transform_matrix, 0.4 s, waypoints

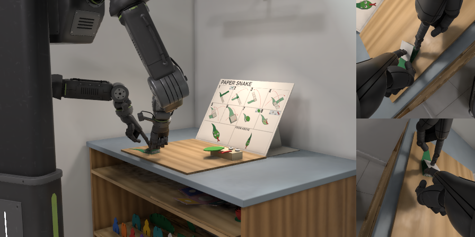R 397 -155 28, -17 -13 -98, 78 59 -21, 0, tips 22 70 73, 22 120 81, 5 34 54, -8 31 49, -20 31 46. L 425 -23 45, -29 21 -93, -75 56 36, 0, tips 22 -70 73, 22 -121 81, 4 -34 53, -8 -32 49, -20 -31 45. Base. Camera -969 -843 381, 90 40 -15, 40 -92 -1
right matrix: -0.601 0.782 -0.166 0.397 0.799 0.588 -0.126 -0.155 -0.001 -0.208 -0.978 0.028; gripper: 0.000; thumb: 0.022 0.070 0.073; index: 0.022 0.120 0.081; middle: 0.005 0.034 0.054; ring: -0.008 0.031 0.049; little: -0.020 0.031 0.046
left matrix: -0.594 -0.749 -0.293 0.425 -0.804 0.556 0.209 -0.023 0.007 0.360 -0.933 0.045; gripper: 0.000; thumb: 0.022 -0.070 0.073; index: 0.022 -0.121 0.081; middle: 0.004 -0.034 0.053; ring: -0.008 -0.032 0.049; little: -0.020 -0.031 0.045
base: 0.000 0.000 0.000

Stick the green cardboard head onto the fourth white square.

right matrix: -0.628 0.762 -0.159 0.376 0.778 0.615 -0.130 -0.165 -0.001 -0.205 -0.979 0.045; index: 0.022 0.120 0.082; middle: 0.005 0.034 0.053
left matrix: -0.647 -0.700 -0.302 0.425 -0.763 0.595 0.254 -0.004 0.002 0.394 -0.919 0.038; thumb: 0.023 -0.070 0.073
